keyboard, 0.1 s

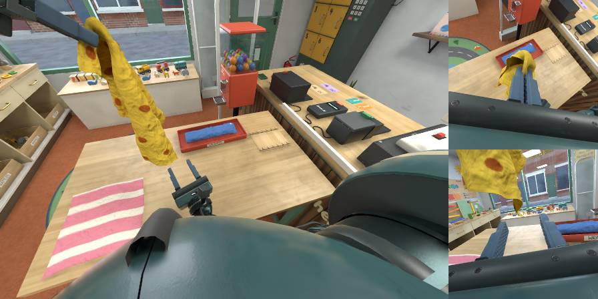R -146 408 286, -53 -20 82, 84 -2 54, 53. L -229 59 304, 33 64 69, 90 -1 -43, 2. Base. Head -20 48. Camera 1360, 0 74 67, 100 0 0

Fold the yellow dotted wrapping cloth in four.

L> x2
